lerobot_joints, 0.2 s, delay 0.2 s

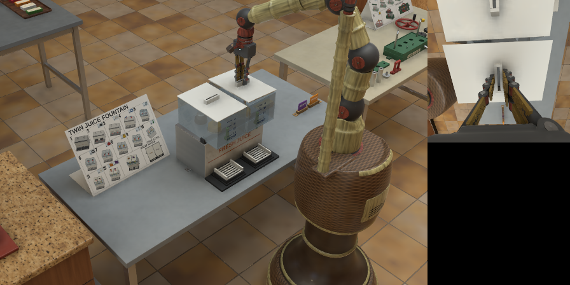R joints -16 -6 27 99 3 61 105, 480 146 374, -2 4 -100, 100 0 -2, 18. Torso joints 192. Base. Camera -982 1626 1616, 59 -53 -61, -66 -75 1
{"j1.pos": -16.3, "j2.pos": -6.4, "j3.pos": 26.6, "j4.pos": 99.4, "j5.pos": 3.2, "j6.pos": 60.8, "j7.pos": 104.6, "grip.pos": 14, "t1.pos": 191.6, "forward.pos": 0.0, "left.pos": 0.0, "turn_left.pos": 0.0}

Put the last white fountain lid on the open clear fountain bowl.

{"j1.pos": -17.7, "j2.pos": -6.8, "j3.pos": 27.0, "j4.pos": 100.0, "j5.pos": 0.5, "j6.pos": 59.3, "j7.pos": 107.3, "grip.pos": 7, "t1.pos": 191.6, "forward.pos": 0.0, "left.pos": -0.1, "turn_left.pos": 0.0}
